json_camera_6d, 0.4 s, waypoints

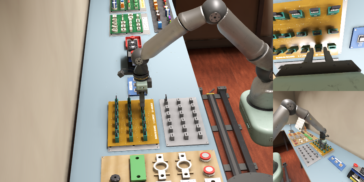R 25 47 2030, 4 85 53, -4 -53 85, 34. Base. Camera 1984, -4 -85 -53
{"arm": {"position": [0.025, 0.047, 2.030], "rotation": [-0.998, 0.058, -0.015, -0.043, -0.531, 0.846], "gripper": 0.034}, "base": [0.000, 0.000, 0.000]}

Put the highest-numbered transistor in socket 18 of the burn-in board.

{"arm": {"position": [0.036, 0.022, 2.022], "rotation": [-0.998, 0.057, -0.015, -0.043, -0.531, 0.846], "gripper": 0.034}, "base": [0.000, 0.000, 0.000]}
